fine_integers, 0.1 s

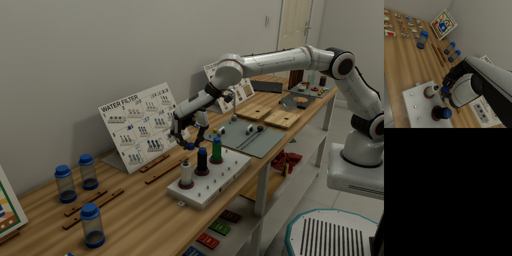R 675 485 987, -1 -1 -100, 92 40 -1, 21, tips 21 44 176, 34 85 178, 8 86 178, -14 61 79, -31 60 72. Base. Camera 295 1364 1517, 35 -83 -44, -92 -39 0
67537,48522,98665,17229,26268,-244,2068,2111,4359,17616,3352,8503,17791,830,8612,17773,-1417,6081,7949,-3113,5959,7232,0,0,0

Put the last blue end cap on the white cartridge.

67943,50553,96616,17197,26283,-38,599,2142,5728,17239,3248,7904,17554,808,7818,17470,-1437,6122,7915,-3026,5913,7209,2,-1,2
